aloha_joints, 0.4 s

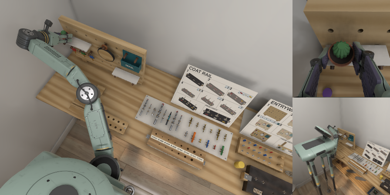R joints -35 111 -89 46 -125 94 74, 744 564 312, 76 1 -64, 1 -100 0, 46. Torso joints 607. Base. Camera 278 -110 1100, 39 11 -92, 43 -90 7
[-0.608, 1.930, -1.561, 0.811, -2.174, 1.635, 1.296, 0.38, 0.607, 0.000, 0.000, 0.000]

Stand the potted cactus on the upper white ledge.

[-0.610, 1.903, -1.574, 0.762, -2.187, 1.582, 1.273, 0.37, 0.607, 0.000, 0.000, 0.000]
